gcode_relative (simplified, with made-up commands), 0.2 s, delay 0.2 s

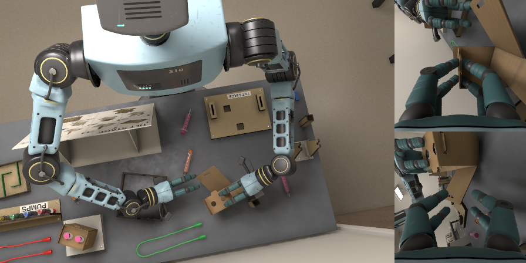R 357 34 864, -19 91 -37, 5 -36 -93, 40, tips 19 -28 131, 19 28 131, -19 28 131, -19 -28 131. L 421 143 904, 32 -82 -47, -18 44 -88, 0, tips 19 6 131, 19 -7 130, -19 -8 131, -19 5 131. Base. Camera 446 44 2101, -21 3 -98, 13 99 0

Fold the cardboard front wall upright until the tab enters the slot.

T1 G91 G1 X-15.1 Y8.2 Z1.9 A0.0 B0.0 C0.0 S40.0
T2 G91 G1 X-3.0 Y-0.2 Z-0.2 A0.0 B0.0 C0.2 S0.0
